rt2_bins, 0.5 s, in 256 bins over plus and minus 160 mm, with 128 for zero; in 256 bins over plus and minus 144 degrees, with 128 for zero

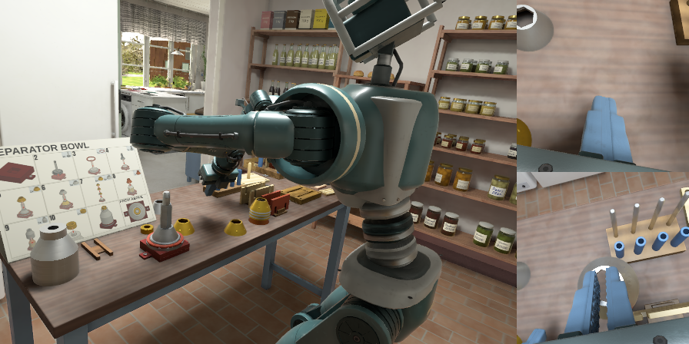R 560 -101 217, 58 0 -82, 1 -100 0, 9. L 502 37 90, 55 -14 -82, -25 -97 0, 0. Base. Camera -257 727 470, 61 -74 -28, -75 -65 10

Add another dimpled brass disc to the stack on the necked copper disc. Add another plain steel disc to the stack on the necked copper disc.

0 48 158 116 128 128 108 230 189 190 118 128 128 136 247 128 128 128
